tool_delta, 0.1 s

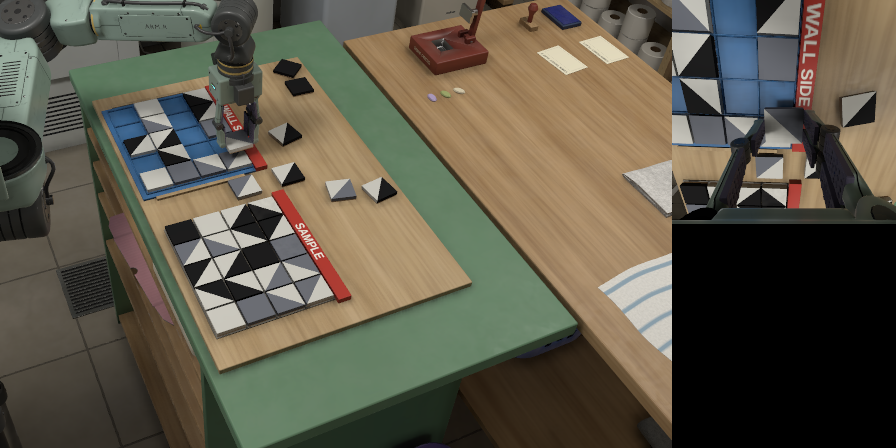R -112 1016 1248, 0 100 0, 88 0 48, 47. Base. Camera 1081, 5 70 71, 100 -8 0

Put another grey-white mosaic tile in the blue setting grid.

R523491507500500504495 B500500500
